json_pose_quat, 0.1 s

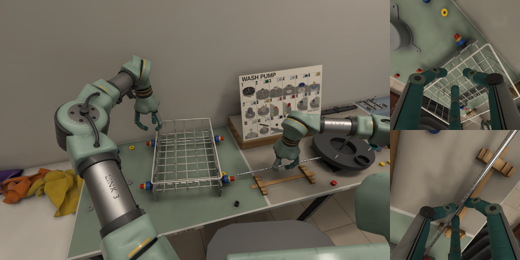R 483 -200 918, 1 -7 -100, -99 -11 0, 24, tips 0 -6 144, 23 14 147, -23 14 147. L 608 328 1070, 0 -1 -100, 99 -15 0, 36, tips 0 26 147, 22 -13 146, -23 -13 146. Base. Camera 42 176 1571, 72 -3 -69, -6 -100 -2
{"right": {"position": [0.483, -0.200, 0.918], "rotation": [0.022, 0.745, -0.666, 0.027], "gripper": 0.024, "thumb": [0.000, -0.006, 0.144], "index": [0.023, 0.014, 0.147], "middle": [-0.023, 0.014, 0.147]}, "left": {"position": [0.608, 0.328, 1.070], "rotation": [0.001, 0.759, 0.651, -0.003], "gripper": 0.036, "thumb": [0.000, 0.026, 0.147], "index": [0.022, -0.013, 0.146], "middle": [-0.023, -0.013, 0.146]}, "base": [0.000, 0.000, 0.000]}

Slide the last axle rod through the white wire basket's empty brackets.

{"right": {"position": [0.539, -0.168, 0.933], "rotation": [0.044, 0.724, -0.687, 0.045], "gripper": 0.009, "thumb": [0.000, -0.003, 0.143], "index": [0.023, 0.013, 0.146], "middle": [-0.022, 0.012, 0.146]}, "left": {"thumb": [0.000, 0.027, 0.147], "index": [0.023, -0.013, 0.146]}}
